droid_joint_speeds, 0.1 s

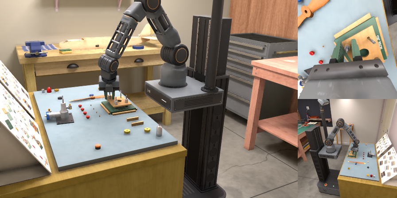R joints -9 28 120 -25 45 -41, 419 -3 71, -12 -32 -94, -94 35 0, 23. Torso joints 531. Base. Camera 852 1285 550, -42 -84 -34, -90 44 2

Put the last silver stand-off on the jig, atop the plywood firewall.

[0.00, 0.00, 0.00, 0.00, 0.00, 0.00, 0.70, 0.000, 0.000, 0.000, 0.00]
